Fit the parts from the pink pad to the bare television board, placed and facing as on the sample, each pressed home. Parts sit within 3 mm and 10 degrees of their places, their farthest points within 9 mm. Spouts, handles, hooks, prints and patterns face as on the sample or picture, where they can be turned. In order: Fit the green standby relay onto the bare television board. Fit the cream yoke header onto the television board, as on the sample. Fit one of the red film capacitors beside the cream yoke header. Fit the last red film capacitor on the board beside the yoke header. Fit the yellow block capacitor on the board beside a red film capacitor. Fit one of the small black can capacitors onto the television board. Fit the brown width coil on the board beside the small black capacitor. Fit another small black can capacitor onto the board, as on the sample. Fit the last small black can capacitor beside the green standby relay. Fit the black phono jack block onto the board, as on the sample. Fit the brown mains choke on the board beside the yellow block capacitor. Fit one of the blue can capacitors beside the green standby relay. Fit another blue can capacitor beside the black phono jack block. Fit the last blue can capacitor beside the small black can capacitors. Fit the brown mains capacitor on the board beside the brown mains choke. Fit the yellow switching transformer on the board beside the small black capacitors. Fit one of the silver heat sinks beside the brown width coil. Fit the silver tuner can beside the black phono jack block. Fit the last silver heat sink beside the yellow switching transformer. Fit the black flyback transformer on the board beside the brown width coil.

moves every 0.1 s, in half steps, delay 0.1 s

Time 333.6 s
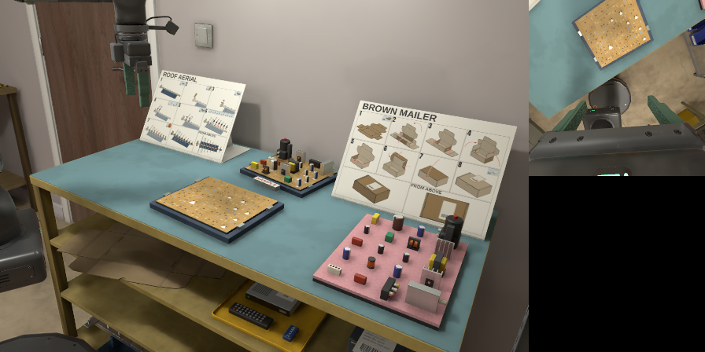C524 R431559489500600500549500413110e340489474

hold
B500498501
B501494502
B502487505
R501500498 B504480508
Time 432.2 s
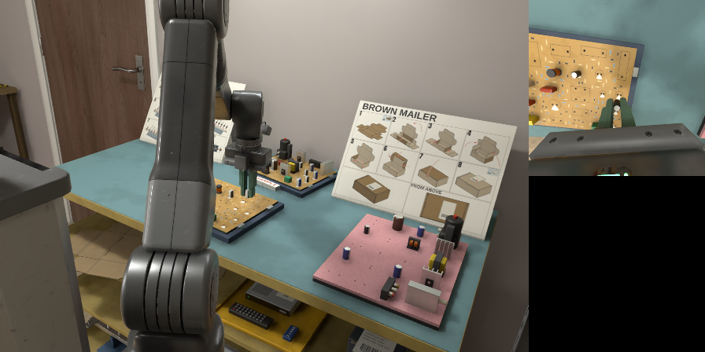C524 R491623500501600500588499452012e472506430

R469510514501526502500
R485504506501516502500
R497500502500508500500
hold
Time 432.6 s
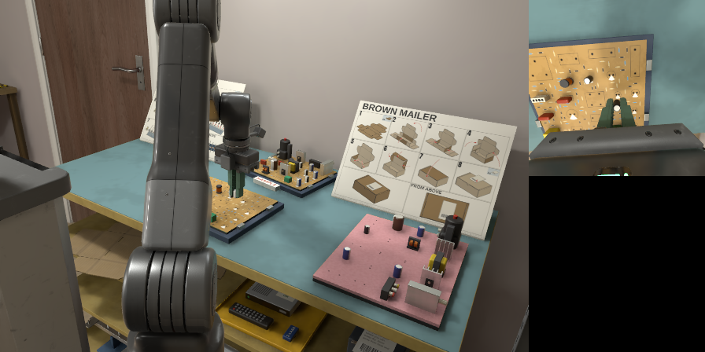C524 R486625502500600500580500440012e470507432

hold
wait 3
R503498494
hold
R502498496
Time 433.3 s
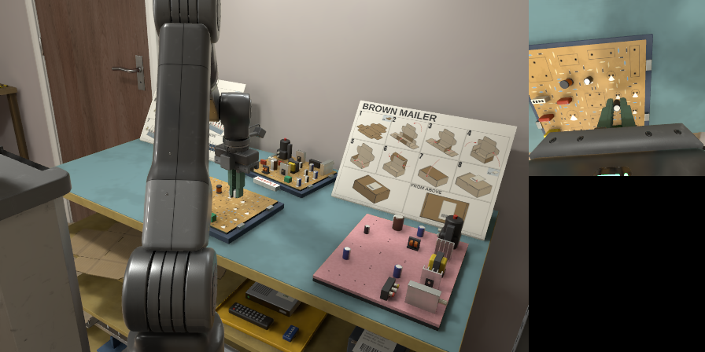C524 R486625502500600499580499440012e470507432

hold
hold
R501506497
R502514499
R502522499
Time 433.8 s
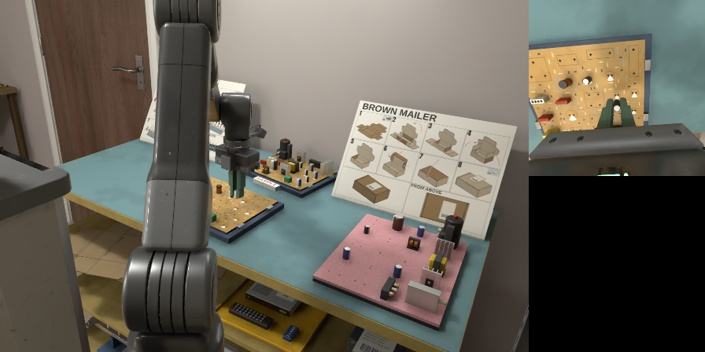C524 R487625502500600499580499440012e471507432

R500526500503502501500
R499522498
R501514497500500500500
R501510497
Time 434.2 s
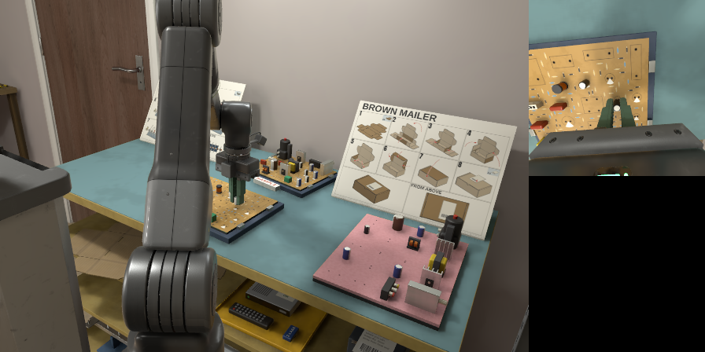C524 R487630502500600500580500440012e471509435

R501512497
R501514497
R501520497
R501528497
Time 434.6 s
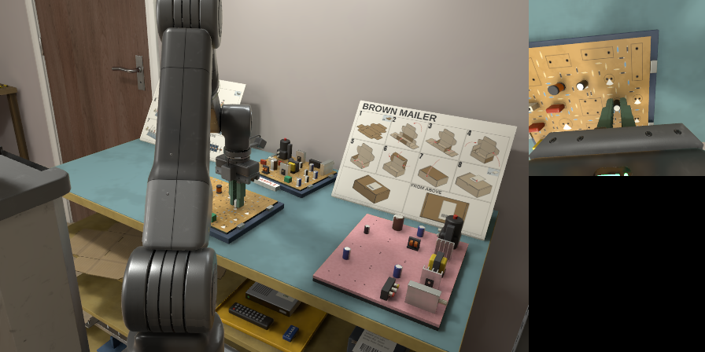C524 R487632502500600500580500440012e471510437

R501528497
R501532497
hold
R501524497
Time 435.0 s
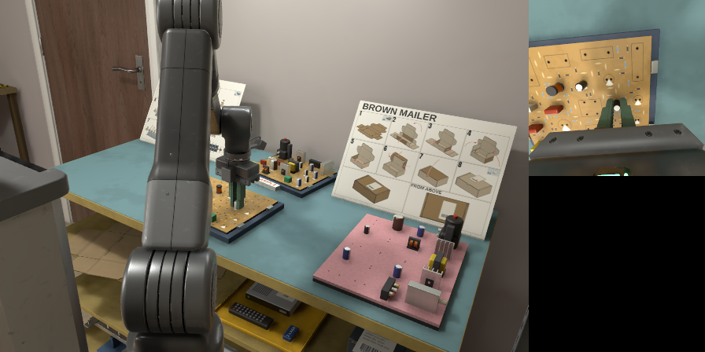C524 R487633502500600500580500440012e471511437

R501518497
R501516497
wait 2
R501506497
R501500497
